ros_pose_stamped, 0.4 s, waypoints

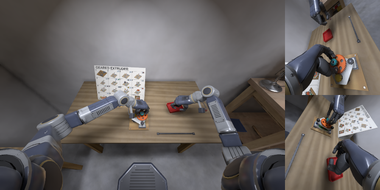R 486 -248 125, 0 1 -100, 34 94 1, 11, tips 17 29 107, 18 65 108, 6 44 74, -10 40 66, -21 39 59. L 467 3 105, 0 1 -100, -34 94 1, 35, tips 15 -22 124, 24 -72 126, 6 -72 125, -10 -40 65, -22 -40 58. Base. Head 0 50. Camera 111 0 734, 64 0 -77, 0 -100 0
right_pose: {position: {x: 0.4857, y: -0.2480, z: 0.1249}, orientation: {x: -0.170, y: -0.985, z: -0.003, w: 0.001}}
right_gripper: {position: 0.0107}
right_thumb: {thumb_x: 0.0173, thumb_y: 0.0287, thumb_z: 0.1067}
right_index: {index_x: 0.0176, index_y: 0.0652, index_z: 0.1077}
right_middle: {middle_x: 0.0061, middle_y: 0.0437, middle_z: 0.0742}
right_ring: {ring_x: -0.0099, ring_y: 0.0401, ring_z: 0.0661}
right_little: {little_x: -0.0210, little_y: 0.0391, little_z: 0.0594}
left_pose: {position: {x: 0.4667, y: 0.0034, z: 0.1046}, orientation: {x: -0.170, y: 0.985, z: 0.005, w: 0.003}}
left_gripper: {position: 0.0352}
left_thumb: {thumb_x: 0.0154, thumb_y: -0.0218, thumb_z: 0.1241}
left_index: {index_x: 0.0242, index_y: -0.0721, index_z: 0.1256}
left_middle: {middle_x: 0.0064, middle_y: -0.0719, middle_z: 0.1251}
left_ring: {ring_x: -0.0102, ring_y: -0.0404, ring_z: 0.0649}
left_little: {little_x: -0.0219, little_y: -0.0399, little_z: 0.0584}
base: {forward: 0.0000, left: 0.0000, turn_left: 0.000}
head: {pan: 0.000, tilt: 0.873}

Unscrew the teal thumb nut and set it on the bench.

right_pose: {position: {x: 0.4857, y: -0.2482, z: 0.1248}, orientation: {x: -0.170, y: -0.985, z: -0.003, w: 0.001}}
right_gripper: {position: 0.0110}
right_thumb: {thumb_x: 0.0173, thumb_y: 0.0285, thumb_z: 0.1067}
right_index: {index_x: 0.0170, index_y: 0.0650, index_z: 0.1079}
right_middle: {middle_x: 0.0060, middle_y: 0.0436, middle_z: 0.0735}
right_ring: {ring_x: -0.0100, ring_y: 0.0403, ring_z: 0.0660}
right_little: {little_x: -0.0212, little_y: 0.0392, little_z: 0.0590}
left_pose: {position: {x: 0.4667, y: 0.0019, z: 0.1051}, orientation: {x: 0.208, y: 0.978, z: 0.002, w: 0.001}}
left_gripper: {position: 0.0354}
left_thumb: {thumb_x: 0.0156, thumb_y: -0.0224, thumb_z: 0.1242}
left_index: {index_x: 0.0241, index_y: -0.0716, index_z: 0.1255}
left_middle: {middle_x: 0.0063, middle_y: -0.0712, middle_z: 0.1251}
left_ring: {ring_x: -0.0102, ring_y: -0.0403, ring_z: 0.0658}
left_little: {little_x: -0.0207, little_y: -0.0388, little_z: 0.0597}
base: {forward: -0.0001, left: -0.0001, turn_left: 0.000}
